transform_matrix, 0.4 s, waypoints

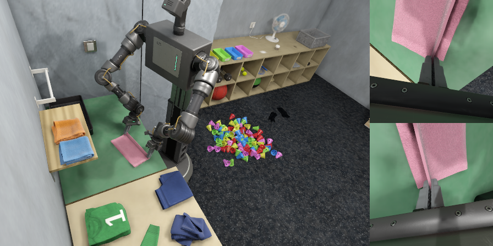R 339 -127 795, 48 -3 -88, 87 -5 48, 3. L 362 138 796, 43 -3 -90, -90 5 -43, 2. Base. Camera 1062 803 2058, -61 -39 -69, -64 75 15
right matrix: 0.056 0.874 0.483 0.339 0.998 -0.050 -0.026 -0.127 0.001 0.484 -0.875 0.795; gripper: 0.003
left matrix: -0.057 -0.901 0.430 0.362 -0.998 0.051 -0.027 0.138 0.002 -0.431 -0.902 0.796; gripper: 0.002
base: 0.000 0.000 0.000

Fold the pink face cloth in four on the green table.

right matrix: 0.056 0.865 0.499 0.329 0.998 -0.048 -0.029 -0.126 -0.001 0.500 -0.866 0.784; gripper: 0.000
left matrix: -0.057 -0.890 0.452 0.353 -0.998 0.051 -0.024 0.139 -0.002 -0.453 -0.892 0.784; gripper: 0.000
